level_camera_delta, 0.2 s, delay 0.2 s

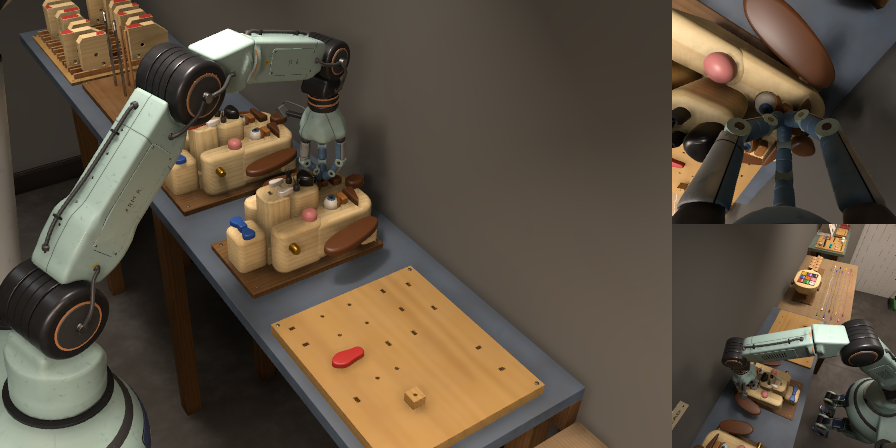R -12 842 1316, 0 100 0, 84 0 54, 0, tips 0 -7 146, 6 3 146, -6 3 146. Base. Camera 957, 1 59 80, 100 -2 0

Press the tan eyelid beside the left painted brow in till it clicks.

R499516500500500500530t500527480i468481469m532481469
